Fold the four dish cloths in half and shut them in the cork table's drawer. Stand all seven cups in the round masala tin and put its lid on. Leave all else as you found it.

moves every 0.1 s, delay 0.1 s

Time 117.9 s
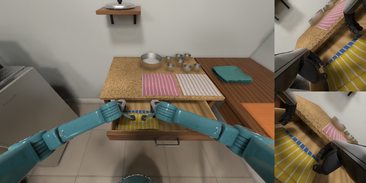C547 R523628327500600502499498600029t515525624i521569625m504569625e593588276 L478628326500600502501502400029t515475624i521431625m504431625e412593270 E500547

R506477499t500498500i500502500m500502500 L501476499
R506477499t500498500i500503500m500503500 L500476498t500503500i500497500m500497500
R506477498t501497500i500503500 L500477498
R506477499m500502500 L501477499t500503500i500497500m500497500
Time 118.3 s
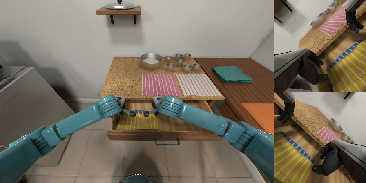C547 R525619326500600502499498600033t515523624i521571625m504571625e594585277 L478619326500600502501502400034t515478624i521429625m504429625e412591272 E500547

R506479502t500495500i500504500m500504500e504489507 L504479502t500504500i500496500m500496500
R505481505t500497500i500502500m500502500e503488508 L505481506t500503500i500498500m500498500
R506482507t500494500i500506500m500506500 L506483507t500506500i500495500m500495500
R506483507t500498500i500502500m500502500 L506483507t500503500i500498500m500498500e508490513
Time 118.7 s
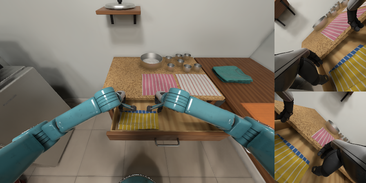C547 R528610327500600502499498600041t515519624i521575625m504575625e596581280 L479610326500600502501502400042t515481624i521425625m504425625e415589276 E500547

R506483507t500493500i500507500m500507500 L506483507t500506500i500493500m500493500
R506484507 L505484507i500495500m500495500
R504490504 L503489504
R501496502 L501496501
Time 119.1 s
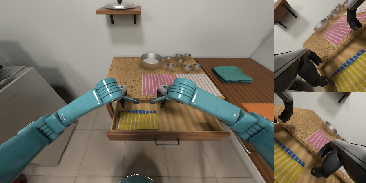C547 R530603330500600502499498600053t515513624i521581625m504581625e597578282 L481603329500600502501502400053t515487624i521419625m504419625e418585281 E500547

hold
hold
hold
B501494500
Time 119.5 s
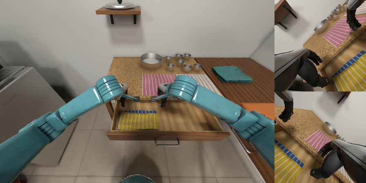C547 R531602330500600502499498600056t515511624i521582625m504582625e597577282 L482602330500600502501502400056t514488624i521418625m504418625e419584282 E500547

B502482499
B504468498
B505457497
B506449497
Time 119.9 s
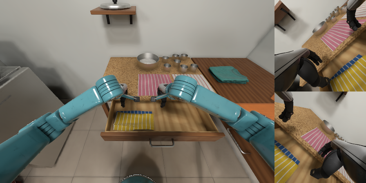C547 R531602330500600502499498600056t515511624i521582625m504582625e595577282 L482602330500600502501502400056t514488624i521418625m504418625e416585282 E500547

B506443497
B507439497
B507438497
B506440497
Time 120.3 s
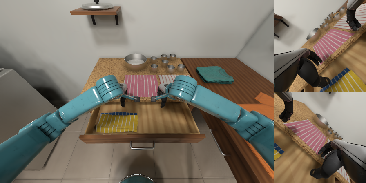C547 R531602330500600502499498600056t515511624i521582625m504582625e593577282 L482602330500600502501502400056t514488624i521418625m504418625e415585281 E500547

B506445497
B505453497
B504464498
L499500500 B503475499
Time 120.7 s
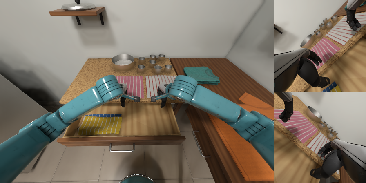C547 R530602330500600502499498600056t515511624i521582625m504582625e596577282 L481602330500600502501502400056t514488624i521418625m504418625e418584282 E500547

B501487499
hold
hold
hold
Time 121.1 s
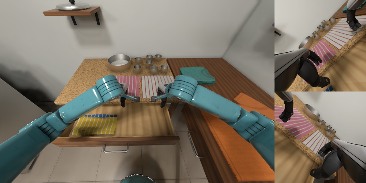C547 R531602330500600502499498600056t515511624i521582625m504582625e597577282 L482602330500600502501502400056t514488624i521418625m504418625e419584282 E500547

hold
hold
hold
R498500502 L498500502m500501500
R491501512 L491501511t501501500m500499500
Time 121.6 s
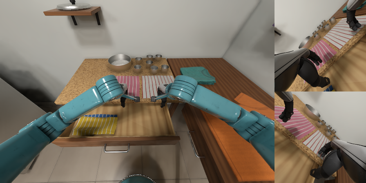C547 R531602330500600502499498600056t515511624i521582625m504582625e597577282 L482602330500600502501502400056t514488624i521418625m504418625e419584282 E500547

R482501522500499500500 L482501521500499500500
R477502527 L477501527m500499500
R476502528500499500500t500499500i500501500m501501500 L477501527500499500500t500501500i500499500
R476502528 L477502526500499500500
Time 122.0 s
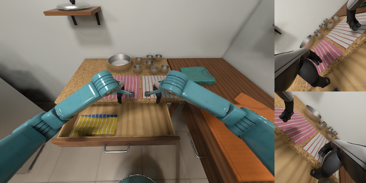C547 R524602338500600502498498600056t515511624i521582625m504582625e590577287 L475602337500600502502502400057t515489624i521418625m504417625e415583282 E500547

R477501528 L477502526
R478502527500499500500 L478502527500499499500
R479502526 L480503526
R480504525 L481504525501499500500
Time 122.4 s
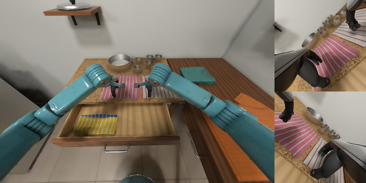C547 R514603350500600501497499600057t515510624i521583625m505583625e578575292 L466603348500600501503501400058t515489624i521417625m504417625e411580282 E500547

R482505524 L482505523
R483507523 L484506522
R484507522 L485507522
R485507522e479491506 L485507522
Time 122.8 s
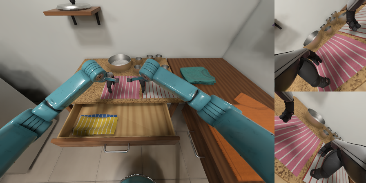C547 R506605360500600501497499600057t515510624i521583625m505583625e567572296 L458605358500600501504501400058t515489624i521417625m504417625e410578282 E500547

R485507522e478490505 L485507522
R486507521e477491503 L486508521
R487508518 L488508518
R490509514 L491508514
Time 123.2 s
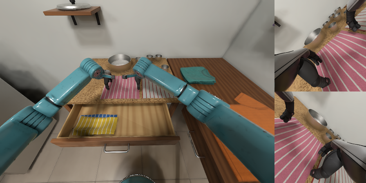C547 R499608369500600501496499600057t515510624i521583625m505583625e557568297 L451608367500600501504501400058t515489624i521417625m504417625e410577284 E500547

R493509511e486494500 L494509511
R496509508e492494501 L496510508
R498509505e496495501 L497509505
R499507503e498497501 L499508503
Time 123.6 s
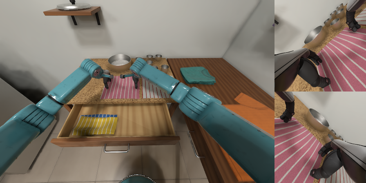C547 R496612374500600501496499600057t515510624i521583625m505583625e550565298 L448612372500600502504502400058t515489624i521417625m504417625e412576285 E500547

R499505502e499497501 L500506502
R499504501e500498500 L500504501
R500504501e500498499 L499503500
R500503500e501497500 L500503500
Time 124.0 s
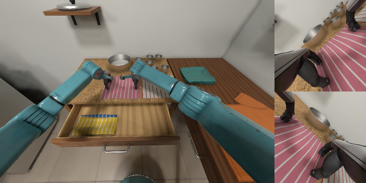C547 R495614375500600501496499600057t515510624i521583625m505583625e549564298 L448615373500600502504502400058t515489624i521417625m504417625e413577285 E500547

R500504500e501498500 L500503500
Rm499501500e501499500 L500503500
Rt501500500
Lt500501501
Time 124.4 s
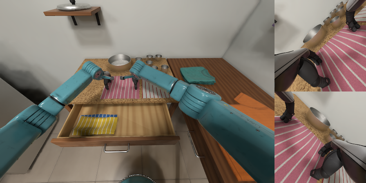C547 R495615375500600501496499600058t514510624i521583625m504583625e549563299 L448615374500600502504502400057t515489624i521417625m504417625e413577285 E500547

hold
Rt501501500 Lt500499500
Rt501506500i500497500m500498500 Lt500495500i500503500m500502500
Rt501511500i499494500m500497500 Lt501490499i500506500m500503500
Rt501514499i499492499m500496499 Lt501486499i500508500m500504500
Rt502516498i500492499m500494499 Lt501484498i500508499m500505499
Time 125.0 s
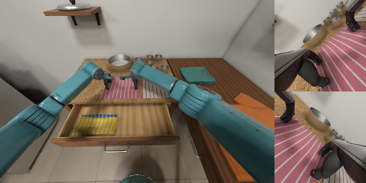C547 R495615375500600501496499600056t514511624i521581625m504583625e549563299 L448615373500600501504501400055t515488624i521419625m504418625e413577285 E500547

Rt502517498i500492499m500494499e503497501 Lt501486498i500507499m500506499
Rt502513499m500495500 Lt501491499m500505499
R501503501501500500500t501508499m500496500 L500503501t500497500i500501500
Rt501504500e502497501 Lt500504501i500496501m500500501
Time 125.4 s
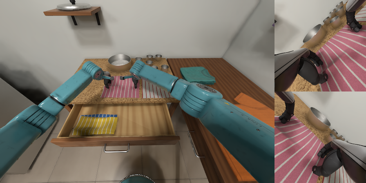C547 R495615375500600501496499600036t515522623i521571624m504576624e549561300 L448615373500600502504502400036t515476623i521428624m504423624e413577285 E500547

Rt500502500i500500501m500498500 Lt500508501i500494501m500498501
Rt500500501i500501501m500499501 Lt500508501
Rt500494501i500506501m500502501 Lt500509501i500497500
Rt500491501i500507501m500505501 Lt500510501m500498500
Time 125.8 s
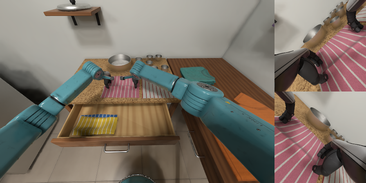C547 R495615375500600501496499600034t515523624i521571625m504573624e550560300 L448615374500600502504502400039t515478624i521424625m504423625e413577285 E500547

Rt499490500i500506500 Lt500511501
Rt499490500 Lt500511501
Rt499489500 Lt501511501
Rt499492501i500499500m500499500 Lt500505500i500502500m500502500
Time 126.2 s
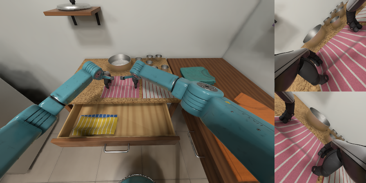C547 R495615375500600502496498600043t516519624i521577625m504577625e550560300 L448615374500600502504502400044t515481624i521422625m504422625e413577285 E500547

Lt501497500m500501500
Rt500501501i500498500 Lt501492499i500505500m500502500
R500504499t500507500i500496500m500498500 Lt501490499i500506499m500502499
Rt500510498i500495499m500497499 Lt501492499i500504499
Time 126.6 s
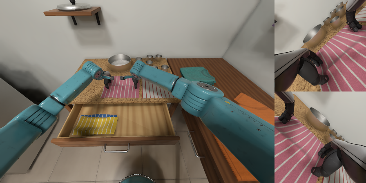C547 R495615376500600502496498600044t515518624i521576625m504576625e550560300 L448615374500600502504502400042t515480624i521425625m504423625e413577285 E500547

Rt500508499 Lt501495500i500501500m500502500
R500504501t501505500i500498500m500498500 Lt500505501i500496501m500500501
Re500497501 Lt500503501i500497501m500501501
Rt500498501i500502501m500501501
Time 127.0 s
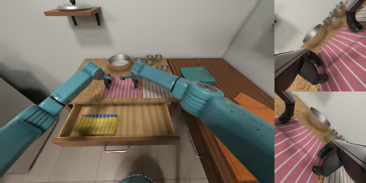C546 R495615375500600501496499600036t515521624i521572625m504574624e550560300 L448615373500600502504502400037t515478624i521427625m504425625e413577285 E500547

Rt501498500
Rt501498500m500501500 Lt501502500
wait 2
Lt501502500
R500501501 L500501501
hold
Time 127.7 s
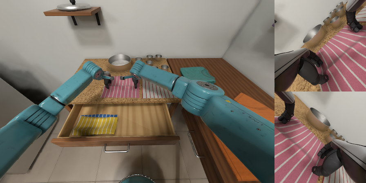C547 R495615375500600502496498600039t515520624i521573626m504574625e550559300 L448615374500600502504502400040t515480624i521426626m504426625e413577285 E500547

hold
hold
Rt501500500
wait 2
R500503500 L500502500i500501500
Rt501501500m500499500 L500503500t501500501
R499504499
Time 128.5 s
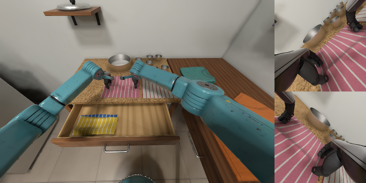C547 R495615375500600502496498600040t515519624i521573626m504574625e549559300 L448615374500600502504502400040t515481624i521426626m504426625e413577285 E500547

R499505500i500499500 L500504500i500501500
Rt501503500i500497500 Lt501496500i500503500m500501500
Rt501510499i500493499m500497500 Lt501489498i500507499m500504499
Rt502517497i500489498m500495499 Lt502483496i500511497m500506498
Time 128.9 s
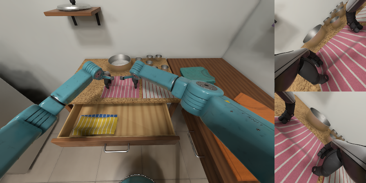C546 R495615376500600502496498600038t514520624i521572626m504573625e549559300 L448615374500600502504502400038t515480625i521427625m504426625e413577286 E500547

Rt502517497i500490498m500494499 Lt501485497i500508498m500505499
Rt503516497i500493498m500495499 Lt500503501i500497501m500501501
Rt502510498i500497499m500496499 Lt500507502
Rt500502500i500500501m500497500 Lt500509502
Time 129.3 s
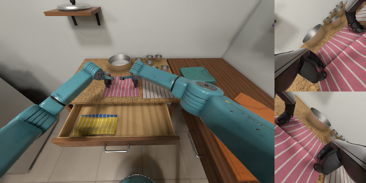C547 R495615375500600501496499600017t515532622i521561623m504569624e549559300 L448616374500600502504502400021t515470623i521436624m504431624e413577285 E500547

Rt499496501i500502501 Lt500508502i500497501m500498501
Rt499495502i500502501m500499501 Lt500509501
Rt499495502 Lt500508501i500499500m500500501
Rt499495502i500502501
Rt499494502i500503501 Li500501500
